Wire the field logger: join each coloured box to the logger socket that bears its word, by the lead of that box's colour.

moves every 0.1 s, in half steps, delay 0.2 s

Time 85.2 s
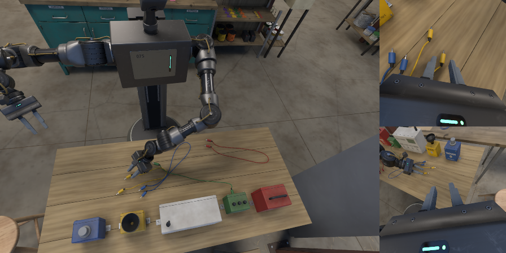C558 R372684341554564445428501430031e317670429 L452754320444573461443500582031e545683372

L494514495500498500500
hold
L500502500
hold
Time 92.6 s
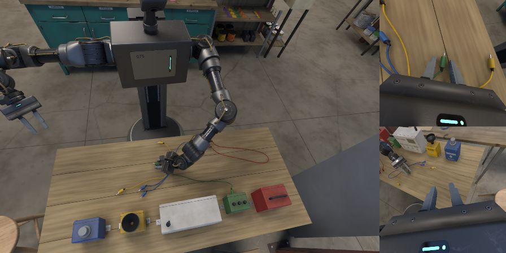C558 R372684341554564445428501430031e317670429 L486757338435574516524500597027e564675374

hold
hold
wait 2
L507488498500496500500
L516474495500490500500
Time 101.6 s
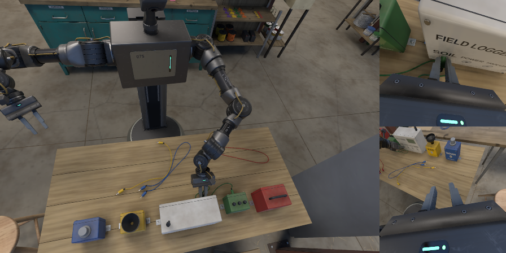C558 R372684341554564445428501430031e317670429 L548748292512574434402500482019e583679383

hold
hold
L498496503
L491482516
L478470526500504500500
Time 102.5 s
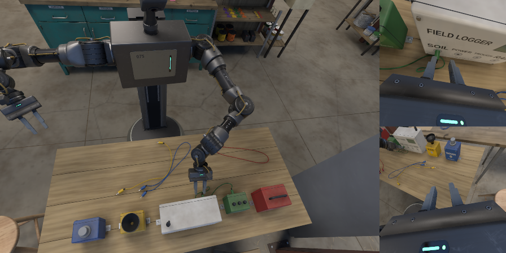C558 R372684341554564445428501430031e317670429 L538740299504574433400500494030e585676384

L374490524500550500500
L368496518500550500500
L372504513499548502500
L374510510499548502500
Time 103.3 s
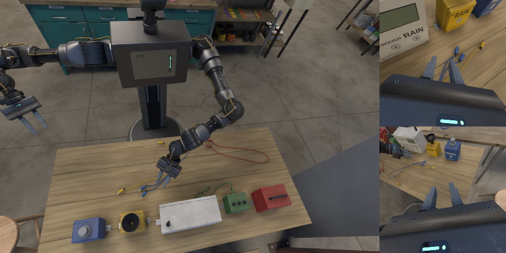C558 R372684341554564445428501430031e317670429 L489741306462573444417500556030e569678376

L468524494499516502500
L486516495500510500500
L495508496
L500504500500502500500
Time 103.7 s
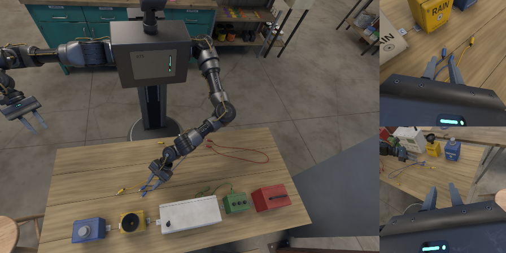C558 R372684341554564445428501430031e317670429 L480746304455573449426500567030e562680374

hold
L502500501
L500500497500500500490
L491508491500498500500
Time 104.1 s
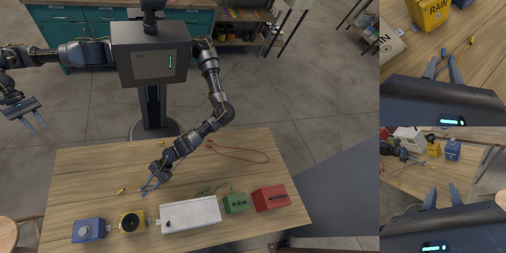C558 R372684341554564445428501430031e317670429 L480746304454573450426500568030e562680374

L483518485500496500500
L476530478500494500500
L474534474500492500500
L478534476500492500500
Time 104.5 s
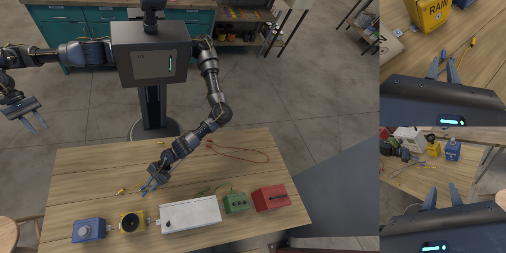C558 R372684341554564445428501430031e317670429 L477750301455573449425500566020e557682374

L484530481
L491522489499496502500
L495514494
hold
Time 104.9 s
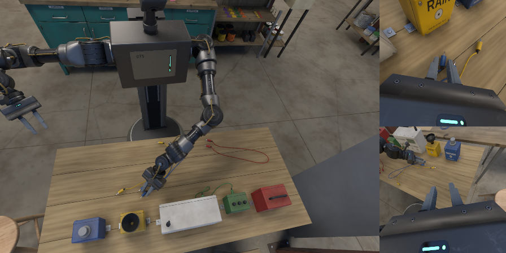C558 R372684341554564445428501430031e317670429 L473756297457573447422500563020e549686373

hold
L500500500500500500479
hold
hold
hold
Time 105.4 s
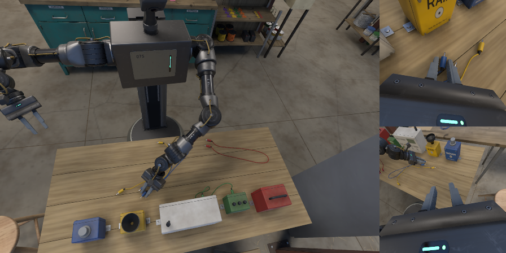C558 R372684341554564445428501430031e317670429 L473757297457573447422500562020e548687373

hold
hold
L508484503500496500500
L516468505500490500500
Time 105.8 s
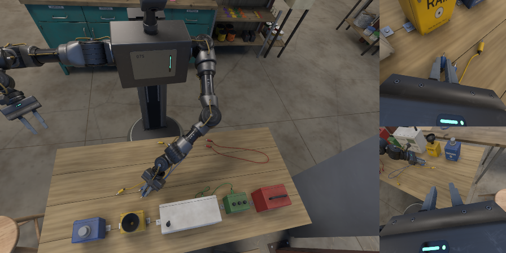C558 R372684341554564445428501430031e317670429 L473757297457573447422500562012e548687373

L534452508500478500500
L552444513500464500500
L575446515500454500500
L593456515501448498500e550482506
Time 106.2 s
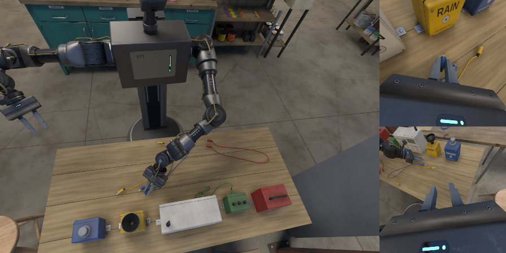C558 R372684341554564445428501430031e317670429 L480748299466573441413500549012e555684374

L606472510501444498500e541490508
L609488507500444500500
L602506500500448500500
L589516493501454498500
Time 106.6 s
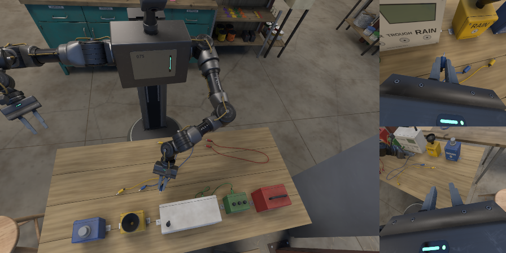C558 R372684341554564445428501430031e317670429 L500742301490573432401499514012e565682376

L567522487501464498500
L547524483501470498500
L526520482500482500500
L512514484500492500500
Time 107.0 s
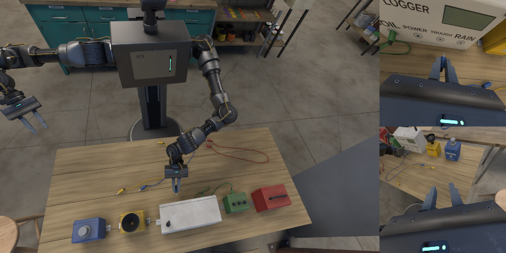C558 R372684341554564445428501430031e317670429 L515746299510573433401500486012e565685377

L506508492
hold
hold
L500500500
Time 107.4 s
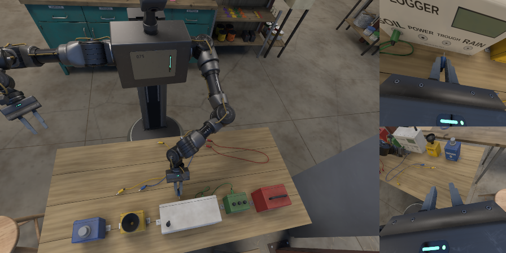C558 R372684341554564445428501430031e317670429 L517748297512573433402500482012e563686376

L500500497
L502500487
L503500475
L503498472497500500500
L502498477
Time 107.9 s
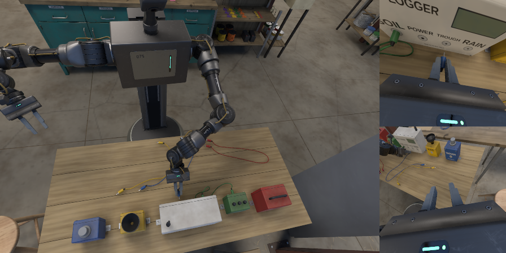C558 R372684341554564445428501430031e317670429 L517748295512573433402500482012e562685376

L505498484
L504500488
L503500490
L501500488
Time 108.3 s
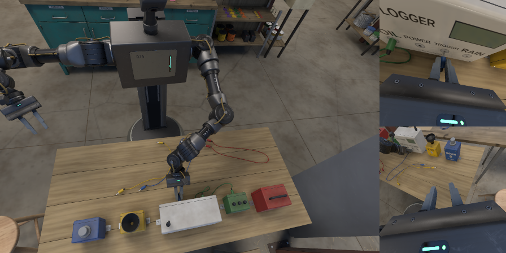C558 R372684341554564445428501430031e317670429 L518748290512573432402500482006e561684375

L502498487
L505498486
L505498484
L506498482
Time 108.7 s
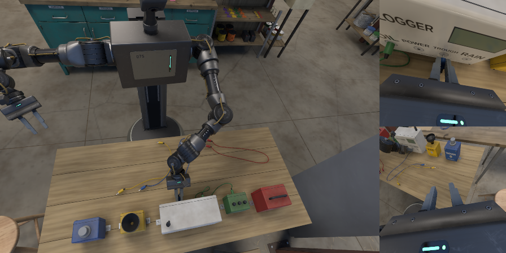C558 R372684341554564445428501430031e317670429 L518748288512573433402500483012e559683375

L505498479
L506498475
hold
hold
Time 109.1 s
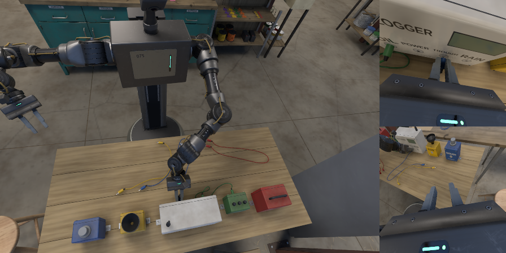C558 R372684342554564445428500430031e317670429 L518748287512574434402500483012e558683374

hold
hold
L503500492
L502498497
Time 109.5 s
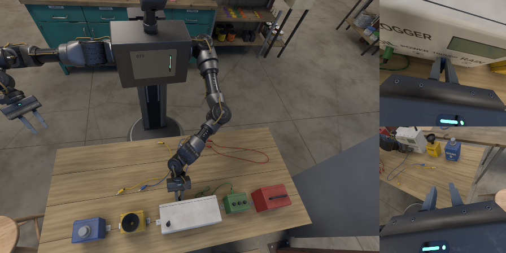C558 R372684342554564445428500430031e317670429 L518748286512574434402500483012e557683374

L502500501
L499500504
hold
L499500504500500500500
